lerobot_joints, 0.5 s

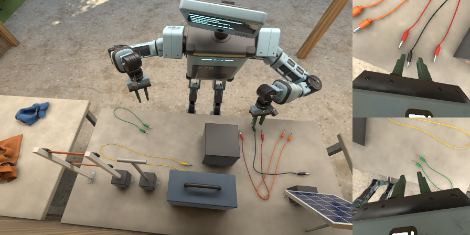R joints 50 79 3 130 95 -99 18, 387 -381 231, 31 15 -94, 42 -91 0, 31. L joints 70 60 -53 141 54 -102 81, 397 268 71, 34 8 -94, 24 -97 0, 31. Torso joints 424. Base. Camera 932 -137 997, -50 -7 -86, -9 100 -2
{"right_j1.pos": 49.7, "right_j2.pos": 79.2, "right_j3.pos": 3.5, "right_j4.pos": 129.9, "right_j5.pos": 94.6, "right_j6.pos": -99.0, "right_j7.pos": 17.6, "right_grip.pos": 28, "left_j1.pos": 70.4, "left_j2.pos": 59.8, "left_j3.pos": -52.6, "left_j4.pos": 140.7, "left_j5.pos": 53.8, "left_j6.pos": -101.7, "left_j7.pos": 81.4, "left_grip.pos": 29, "t1.pos": 424.4, "forward.pos": 0.0, "left.pos": 0.0, "turn_left.pos": 0.0}

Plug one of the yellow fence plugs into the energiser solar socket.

{"right_j1.pos": 49.6, "right_j2.pos": 79.2, "right_j3.pos": 3.6, "right_j4.pos": 129.9, "right_j5.pos": 94.6, "right_j6.pos": -99.0, "right_j7.pos": 17.6, "right_grip.pos": 28, "left_j1.pos": 64.1, "left_j2.pos": 59.9, "left_j3.pos": -56.3, "left_j4.pos": 138.2, "left_j5.pos": 45.1, "left_j6.pos": -95.7, "left_j7.pos": 80.6, "left_grip.pos": 29, "t1.pos": 424.4, "forward.pos": 0.0, "left.pos": 0.0, "turn_left.pos": 0.0}
